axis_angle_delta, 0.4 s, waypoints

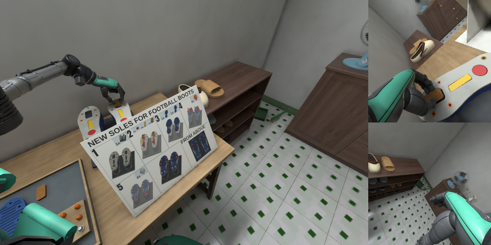R 481 -335 551, 0 0 -100, 100 0 0, 96, tips 15 -12 123, 21 106 124, 4 106 125, -13 107 122, -28 104 102. L 546 550 149, -2 1 -100, -78 62 2, 16, tips 15 -33 124, 24 -64 125, 6 -64 125, -10 -43 56, -22 -42 51. Base. Head 20 39. Camera 127 29 556, 66 27 -70, 34 -94 -4

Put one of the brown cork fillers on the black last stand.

right position: 0.0 0.0 0.0
left position: -0.1 0.1 -0.4; rotation: 0.29 -0.29 0.91 0.1; gripper: 0.1; thumb: 0.2 -1.4 -0.5; index: -0.1 0.5 -0.1; middle: 0.0 0.6 -0.2; ring: 0.0 0.0 0.0; little: 0.0 0.0 0.0
